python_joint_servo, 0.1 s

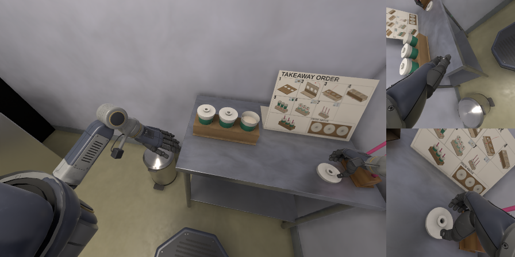R joints 81 63 -83 70 72 -51 -16, 514 -503 58, 0 0 -100, 100 1 0, 59, tips 15 9 124, 21 84 125, 4 84 125, -12 85 122, -28 87 109. L joints 76 47 -77 109 67 -90 -56, 405 250 102, 11 22 -97, -25 95 19, 29, tips 56 -104 74, 27 -143 97, 5 -153 101, -18 -145 97, -40 -123 85. Torso joints 591. Base. Camera 108 16 648, 63 14 -77, 21 -98 0
right.servo_j([1.414, 1.095, -1.444, 1.227, 1.251, -0.894, -0.283])
right.gripper.move(0.059)
right.move_thumb(0.015, 0.009, 0.124)
right.move_index(0.021, 0.084, 0.125)
right.move_middle(0.004, 0.084, 0.125)
right.move_ring(-0.012, 0.085, 0.122)
right.move_little(-0.028, 0.087, 0.109)
left.servo_j([1.323, 0.814, -1.345, 1.900, 1.166, -1.569, -0.976])
left.gripper.move(0.029)
left.move_thumb(0.056, -0.104, 0.074)
left.move_index(0.027, -0.143, 0.097)
left.move_middle(0.005, -0.153, 0.101)
left.move_ring(-0.018, -0.145, 0.097)
left.move_little(-0.040, -0.123, 0.085)
torso.move(0.591)
base.move(0.000, 0.000, 0.000)

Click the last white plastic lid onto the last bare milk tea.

right.servo_j([1.412, 1.051, -1.455, 1.197, 1.234, -0.859, -0.312])
right.gripper.move(0.036)
right.move_thumb(0.015, 0.022, 0.124)
right.move_index(0.021, 0.071, 0.125)
right.move_middle(0.004, 0.071, 0.125)
right.move_ring(-0.012, 0.072, 0.122)
right.move_little(-0.028, 0.074, 0.109)
left.move_index(0.027, -0.143, 0.098)
left.move_middle(0.005, -0.153, 0.102)
left.move_ring(-0.017, -0.145, 0.097)
